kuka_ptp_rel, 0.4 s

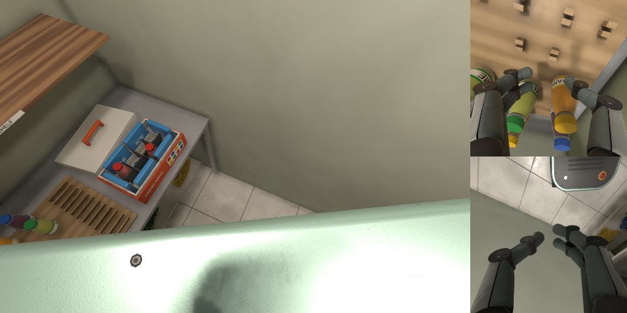R joints -43 0 109 0 -58 -90, 183 -237 837, 15 0 -99, -1 100 0, 12, tips 0 -15 146, 12 14 147, -12 14 147. L joints -49 63 56 113 -28 -81, 95 728 881, 13 10 -99, -93 35 -8, 45, tips 0 32 146, 12 -30 146, -12 -31 146. Torso joints 928. Base. Camera 111 -4 1669, 44 -4 -90, -10 -100 0

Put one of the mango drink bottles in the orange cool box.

R: GRIP(11.7)
L: PTP_REL {A1 -0.09, A2 2.60, A3 -6.19, A4 5.29, A5 0.61, A6 -3.13}
L: GRIP(44.6)
